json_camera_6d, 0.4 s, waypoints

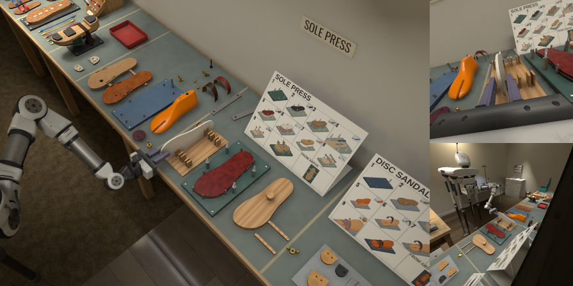R -196 34 1376, 74 -47 49, 67 59 -45, 23. Base. Camera 2043, -1 -59 -80
{"arm": {"position": [-0.196, 0.034, 1.376], "rotation": [0.080, -0.660, -0.747, 0.672, 0.589, -0.448], "gripper": 0.023}, "base": [0.000, 0.000, 0.000]}

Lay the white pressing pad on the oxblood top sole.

{"arm": {"position": [-0.197, 0.034, 1.375], "rotation": [0.072, -0.659, -0.748, 0.671, 0.587, -0.453], "gripper": 0.000}, "base": [0.000, 0.000, 0.000]}
